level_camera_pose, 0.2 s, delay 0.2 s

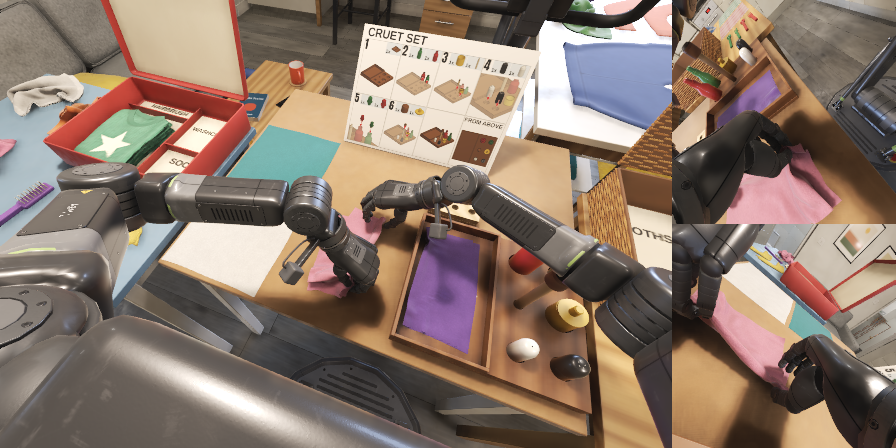R 93 579 389, -19 98 7, -91 -21 36, 32, tips 15 23 124, 21 70 126, 4 70 125, -12 70 121, -28 72 110. L 19 563 225, -13 99 5, -92 -14 37, 0, tips 16 -45 122, 21 -58 126, 4 -54 124, -13 -51 122, -28 -53 110. Base. Head 20 54. Camera 607, -1 84 55, 100 1 0
R523645347481598507409479536032t500500500i500500500m500500500r500500500l500500500 L505641306487599505408486537000t500500500i500500500m500500500r500500500l500500500 B500500500 E500500

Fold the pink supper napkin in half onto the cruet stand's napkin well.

R523645347484599505408483537032r500501500l500501500 Lt501489495i499512496m500502499 E499500
